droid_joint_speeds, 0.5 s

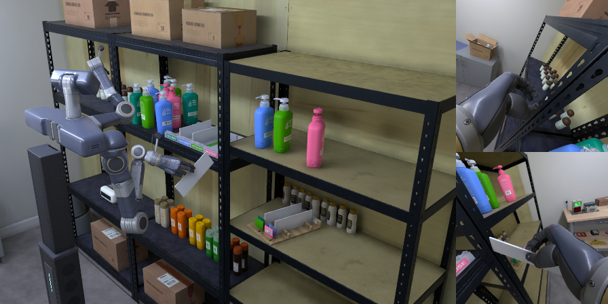R joints 26 13 -51 139 -65 -106 93, 399 -306 320, 80 -25 -54, -14 -96 23, 0, tips 15 40 124, 24 54 125, 7 54 126, -10 43 56, -22 42 51. L joints -5 103 44 84 -73 -74 50, 500 551 608, 83 28 -48, 32 -95 0, 12, tips 15 -33 124, 24 -61 126, 6 -60 125, -9 -40 65, -21 -39 59. Torso joints 833. Base. Camera -778 -1760 1139, 65 67 -37, 72 -69 0

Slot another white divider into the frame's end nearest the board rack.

[-0.65, 0.53, 0.40, -0.24, -0.05, -0.05, -0.41, 1.00, 0.000, 0.000, 0.000, 0.000, 0.000, 0.000, 0.000, 0.000, 0.000, 0.000, 0.000, 0.000, 0.000, 0.000, 0.000, 0.00, 0.00, 0.00, 0.00, 0.00, 0.00, 0.00, 0.87, 0.000, 0.000, 0.000, 0.000, 0.000, 0.000, 0.000, 0.000, 0.000, 0.000, 0.000, 0.000, 0.000, 0.000, 0.000, 0.000, 0.000, 0.000, 0.000]
